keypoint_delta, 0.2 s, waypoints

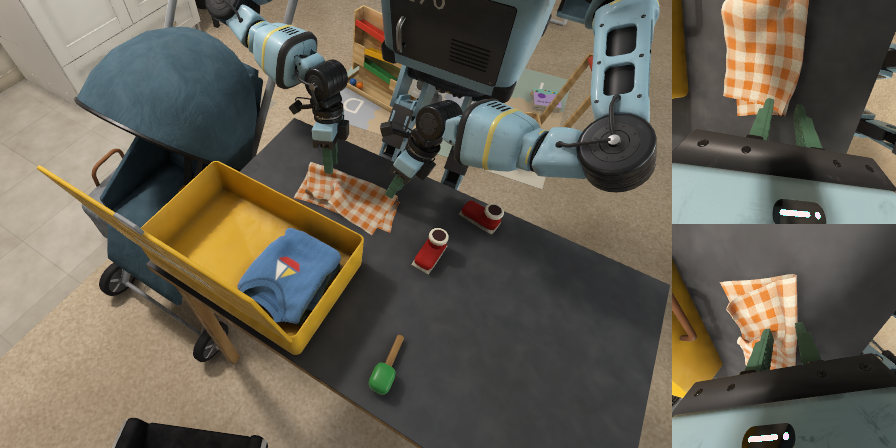R -12 759 702, 4 97 -26, 24 24 94, 32. L 139 760 626, -31 95 -5, 56 22 80, 29. Base. Camera 806, 0 82 57, 100 0 0

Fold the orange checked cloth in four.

R497478497504500497491502512 L508472494502502505493497494 B500501500
